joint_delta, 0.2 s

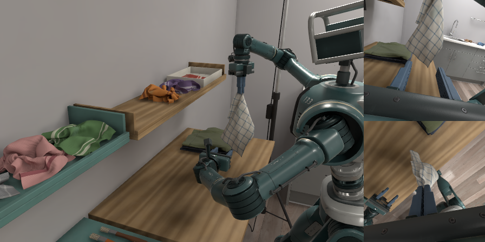R joints 118 45 -88 102 118 -107 -87, 398 -189 1195, -5 2 -100, -50 -86 1, 2. L joints 58 51 -86 103 -9 39 -112, 403 26 991, -4 -100 -5, -100 4 0, 49. Torso joints 424. Base. Camera 116 1093 1509, 38 -86 -33, -91 -40 1

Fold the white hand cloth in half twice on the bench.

R513497485497506503406498 L488493506491507507489500 T499 B500500500
